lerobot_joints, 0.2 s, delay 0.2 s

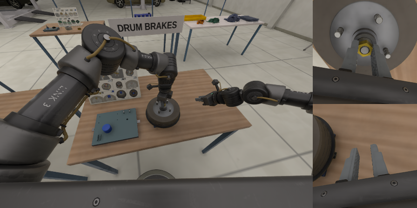R joints 85 61 -106 115 -28 -23 -81, 577 -289 136, 60 36 -72, 51 -86 0, 22. L joints 104 -15 -124 71 -58 24 66, 542 -54 130, 1 0 -100, 92 -38 1, 23. Torso joints 822. Base. Head -1 51. Camera 127 -1 644, 63 -1 -78, -2 -100 0
{"right_j1.pos": 85.1, "right_j2.pos": 61.1, "right_j3.pos": -105.8, "right_j4.pos": 114.9, "right_j5.pos": -27.9, "right_j6.pos": -22.7, "right_j7.pos": -81.5, "right_grip.pos": 20, "left_j1.pos": 103.8, "left_j2.pos": -14.6, "left_j3.pos": -123.8, "left_j4.pos": 70.7, "left_j5.pos": -58.0, "left_j6.pos": 24.1, "left_j7.pos": 65.7, "left_grip.pos": 21, "t1.pos": 821.9, "forward.pos": 0.0, "left.pos": 0.0, "turn_left.pos": 0.0, "pan.pos": -1.1, "tilt.pos": 51.1}

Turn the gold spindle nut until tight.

{"right_j1.pos": 85.3, "right_j2.pos": 61.3, "right_j3.pos": -105.8, "right_j4.pos": 115.1, "right_j5.pos": -28.1, "right_j6.pos": -22.7, "right_j7.pos": -81.4, "right_grip.pos": 20, "left_j1.pos": 104.1, "left_j2.pos": -14.8, "left_j3.pos": -124.0, "left_j4.pos": 71.0, "left_j5.pos": -57.5, "left_j6.pos": 24.4, "left_j7.pos": 8.4, "left_grip.pos": 0, "t1.pos": 820.8, "forward.pos": 0.1, "left.pos": 0.0, "turn_left.pos": 0.0, "pan.pos": -1.2, "tilt.pos": 51.1}
